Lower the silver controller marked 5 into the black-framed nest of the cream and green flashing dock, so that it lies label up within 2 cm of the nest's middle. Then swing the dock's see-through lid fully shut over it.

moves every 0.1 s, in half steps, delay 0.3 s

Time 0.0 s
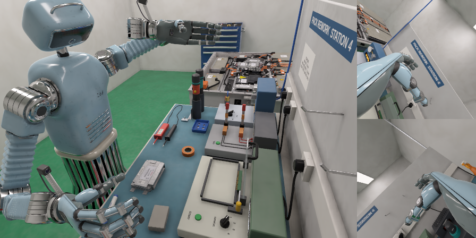C531 R466586324585486550544469416108t516523626i525655627m507655627r489656622l472656603e353637368 L515530435546500411412487455108t516477626i525345627m507345627r489344622l472344603e478544525

hold
L499508492504502501500
L499518480510506499500
L497532465518510499500
L495548451525512497500
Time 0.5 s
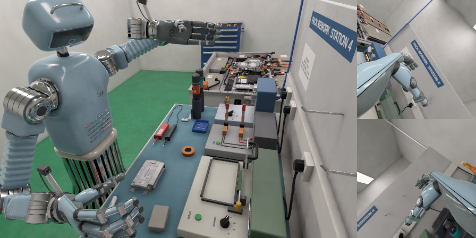C531 R466586324585486550544469416108t516523626i525655627m507655627r489656622l472656603e353637368 L515530435546501411412487455108t516477626i525345627m507345627r489344622l472344603e478544525

L494562443529514498500
L491572438531516498500
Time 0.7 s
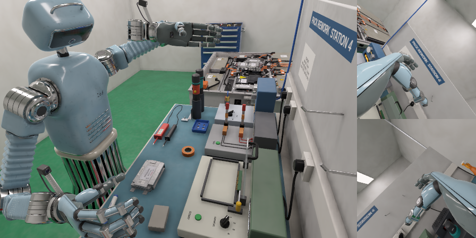C531 R466586324585486550544469416108t516523626i525655627m507655627r489656622l472656603e353637368 L514534431542507410410491457108t516477626i525345627m507345627r489344622l472344603e479545523

L488578442531516498500
L484582445530514500500
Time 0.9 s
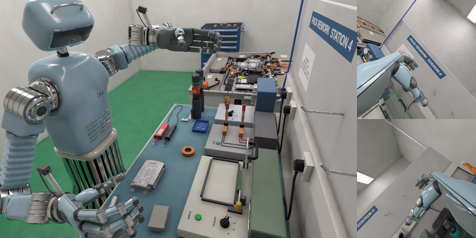C531 R466586324585486550544469416108t516523626i525655627m507655627r489656622l472656603e353637368 L514539426539514409408495460108t516477626i525345627m507345627r489344622l472344603e480546521

L481586449528514500500
L478586453526514500500
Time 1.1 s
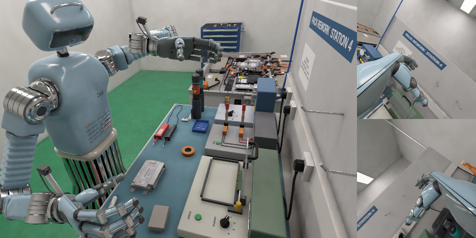C531 R466586324585486550544469416108t516523626i525655627m507655627r489656622l472656603e353638368 L513548419534524409406500465108t516477626i525345627m507345627r489344622l472344603e483548517

L476588458526514500500
L473590464526512500500e512524455
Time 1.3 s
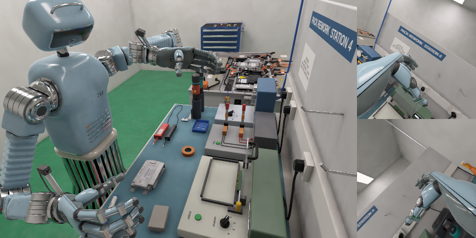C531 R466586324585486550544469416108t516523626i525655627m507655627r489656622l472656603e353638368 L510557413529534411405504471108t516477626i525345627m507345627r489344622l472344603e486551512

L468590469524512499500
L463590473524512499500
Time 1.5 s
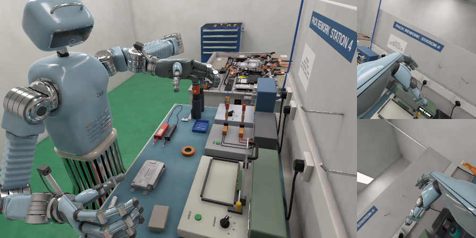C531 R466586324585486550544469416108t516523626i525655627m507655627r489656622l472656603e353638368 L508568408524543413403507476108t516477626i525345627m507345627r489344622l472344603e488554507

L461592478524512499500e510520461
L458590482524514499500e503480450
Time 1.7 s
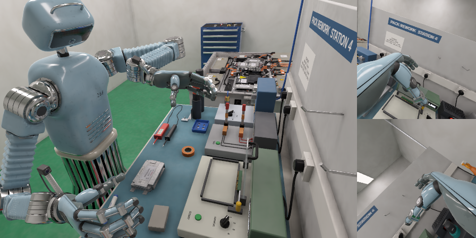C531 R466586324585486550544469416108t516523626i525655627m507655627r489656622l472656603e353638368 L505578404521551417402510481108t516477626i525345627m507345627r489344622l472344603e489557502

L453588487524512499500e501448434
L452588495524512499500e493444418
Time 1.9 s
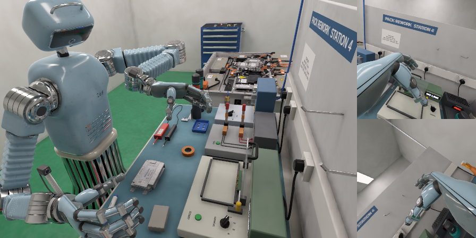C531 R466586324585486550544469416108t516523626i525655627m507655627r489656622l472656603e353638368 L500589402518559421402512487108t516477626i525345627m507345627r489344622l472344603e491561498

L451588501526512500500e491460418
L449586507528512500500e489484418
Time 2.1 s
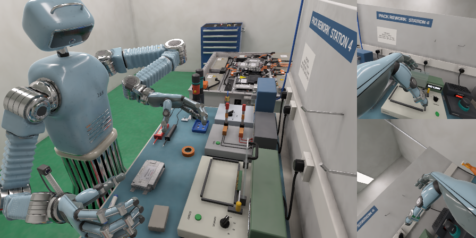C531 R466586324585486550544469416108t516523626i525655627m507655627r489656622l472656603e353637368 L495599400514565426401513493108t516477626i525345627m507345627r489344622l472344603e491560492

L445586514528512500500e489506424
L443584516528512500500e488518428
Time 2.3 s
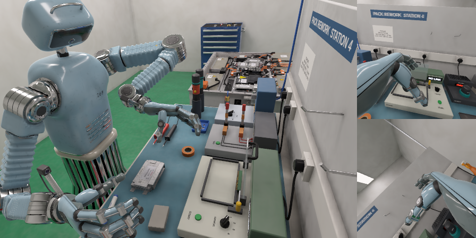C531 R466586324585486550544469416108t516523626i525655627m507655627r489656622l472656603e353637368 L490609400511572431401515499108t516477626i525345627m507345627r489344622l472344603e491554483

L443580520528514500500e478510416
L442578526528514500500e465498402
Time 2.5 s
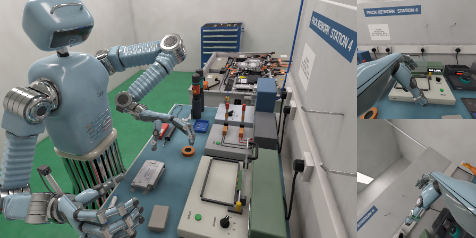C531 R466586324585486550544469416108t516523626i525655627m507655627r489656622l472656603e353637368 L484619401509578438401515505108t516477626i525345627m507345627r489344622l472344603e490552474

L443576532530514500500e455504401
L445574535533514499500e464530424
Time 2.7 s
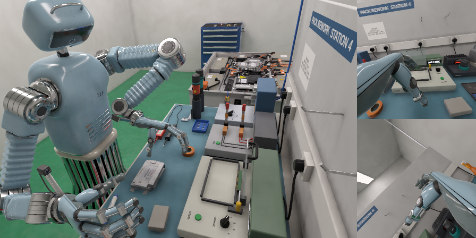C531 R466586324585486550544469416108t516523626i525655627m507655627r489656622l472656603e353638368 L478628403506584446402514511108t516477626i525345627m507345627r489344622l472344603e488555466

L448568537533514499500e475546450
L453562536528514500500e479548463
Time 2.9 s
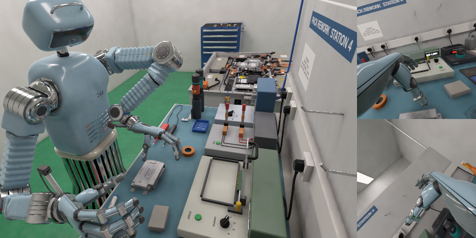C531 R466586324585486550544469416108t516523626i525655627m507655627r489656622l472656603e353637368 L471637407504589455403513518108t516477626i525345627m507345627r489344622l472344603e485555455

L464546529522512501500
L477530519516508500500
